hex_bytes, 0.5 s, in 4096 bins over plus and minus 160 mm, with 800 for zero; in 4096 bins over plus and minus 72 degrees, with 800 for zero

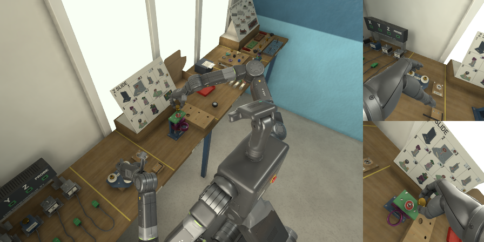R -40 929 947, 0 100 0, -90 0 43, 18, tips 15 28 124, 24 62 125, 6 61 125, -10 43 56, -22 42 51. L -248 931 578, 4 64 76, 100 0 -5, 96, tips 15 12 123, 21 -106 124, 4 -106 125, -13 -107 122, -28 -104 102. Base. Camera 1145, -1 74 67, 100 2 0

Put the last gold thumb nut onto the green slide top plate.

9DD90396080B7F977AF6D8008008008008008008008008008008008008008008007FA7F5801800800800000800800800800800800800800800800800800800800800800800800
